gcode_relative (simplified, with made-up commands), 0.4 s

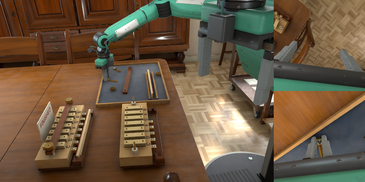R 681 -460 22, 0 0 -100, -56 -83 0, 13. L 483 399 388, 0 0 -100, -33 94 0, 110. Base. Camera 685 733 576, -12 -87 -48, -98 17 -6

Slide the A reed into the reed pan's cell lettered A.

T1 G91 G1 X-0.4 Y0.7 Z9.3 A0.0 B-0.1 C0.2 S0.0
